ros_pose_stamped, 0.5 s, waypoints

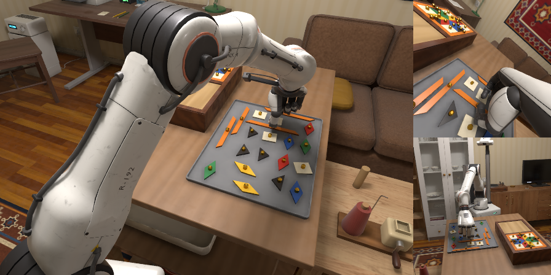R 701 -361 31, -1 -1 -100, 98 -19 -1, 5, tips 25 48 155, 25 86 156, 9 62 106, -14 57 94, -30 56 85. Base. Camera -87 -218 578, 77 8 -63, 13 -99 3
pose: {position: {x: 0.7006, y: -0.3611, z: 0.0311}, orientation: {x: -0.771, y: -0.637, z: 0.005, w: 0.001}}
gripper: {position: 0.0047}
thumb: {thumb_x: 0.0246, thumb_y: 0.0479, thumb_z: 0.1549}
index: {index_x: 0.0254, index_y: 0.0857, index_z: 0.1564}
middle: {middle_x: 0.0090, middle_y: 0.0621, middle_z: 0.1058}
ring: {ring_x: -0.0138, ring_y: 0.0571, ring_z: 0.0944}
little: {little_x: -0.0304, little_y: 0.0557, little_z: 0.0851}
base: {forward: 0.0000, left: 0.0000, turn_left: 0.000}

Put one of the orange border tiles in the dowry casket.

pose: {position: {x: 0.6984, y: -0.3594, z: 0.0131}, orientation: {x: -0.768, y: -0.640, z: 0.004, w: -0.001}}
gripper: {position: 0.0000}
thumb: {thumb_x: 0.0246, thumb_y: 0.0529, thumb_z: 0.1549}
index: {index_x: 0.0254, index_y: 0.0807, index_z: 0.1564}
middle: {middle_x: 0.0086, middle_y: 0.0617, middle_z: 0.1058}
ring: {ring_x: -0.0140, ring_y: 0.0573, ring_z: 0.0942}
little: {little_x: -0.0304, little_y: 0.0551, little_z: 0.0846}
base: {forward: 0.0001, left: -0.0001, turn_left: 0.000}
